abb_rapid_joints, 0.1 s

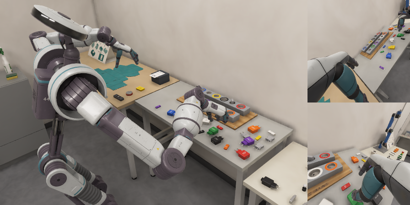R joints 54 38 -38 105 13 -88 95, 783 -264 96, 28 22 -93, 61 -79 0, 37, tips 21 19 154, 21 97 155, 9 55 92. L joints 67 95 -42 131 79 -58 28, 535 397 326, 0 0 -100, -97 26 0, 119, tips 22 14 152, 30 -130 154, 6 -130 154. Torso joints 498. Base. Camera -148 -1252 1008, 40 77 -50, 86 -51 -9
T_ROB_R: MoveAbsJ [53.9,38.5,-38.1,104.9,12.9,-87.8,95.1], vmax, fine, tool0;
T_ROB_R: g_MoveTo 36.9;
T_ROB_R: Set_thumb [21.3,18.8,153.6];
T_ROB_R: Set_index [21.4,97.4,154.5];
T_ROB_R: Set_middle [8.9,54.7,92.4];
T_ROB_L: MoveAbsJ [67.0,94.9,-42.0,131.3,79.1,-57.6,27.6], vmax, fine, tool0;
T_ROB_L: g_MoveTo 119.0;
T_ROB_L: Set_thumb [21.5,13.6,151.9];
T_ROB_L: Set_index [29.9,-129.6,153.6];
T_ROB_L: Set_middle [5.8,-130.1,154.5];
Set_torso [497.8];
Set_base [0.0,0.0,0.0];

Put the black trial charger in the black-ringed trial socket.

T_ROB_R: MoveAbsJ [46.6,37.9,-35.3,109.6,3.0,-90.4,111.1], vmax, fine, tool0;
T_ROB_R: g_MoveTo 37.3;
T_ROB_R: Set_index [21.4,97.9,154.5];
T_ROB_R: Set_middle [8.9,54.8,92.1];
T_ROB_L: MoveAbsJ [67.0,94.8,-41.9,131.3,79.1,-57.8,27.6], vmax, fine, tool0;
